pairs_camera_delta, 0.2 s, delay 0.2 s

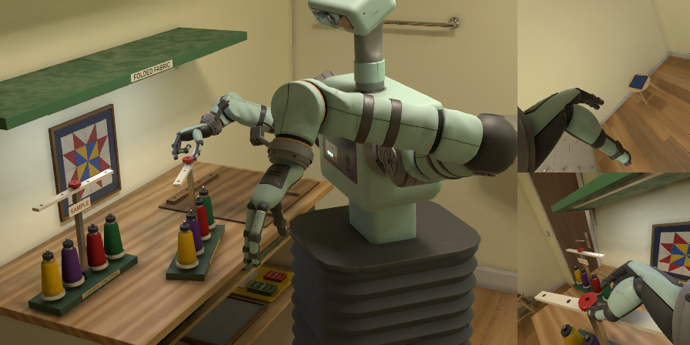R -194 -43 2064, -10 82 -57, -99 -2 14, 23, tips 11 14 104, 13 62 106, 5 36 62. L 12 100 1110, 3 94 34, 46 -32 83, 81, tips 13 10 103, 18 -89 104, 3 -90 105. Base. Camera 948, -3 -94 -34

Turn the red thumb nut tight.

R: position x=+23 y=+5 z=-16 rotation rx=+0.0 ry=+0.2 rz=+0.2 grip=-5 thumb thumb_x=+3 thumb_y=+4 thumb_z=+0 index index_x=+0 index_y=+0 index_z=+0 middle middle_x=+0 middle_y=+0 middle_z=+0 | L: position x=-1 y=+2 z=-2 rotation rx=+0.1 ry=+0.0 rz=+0.0 | base forward=+0 left=+0 turn_left=+0.0
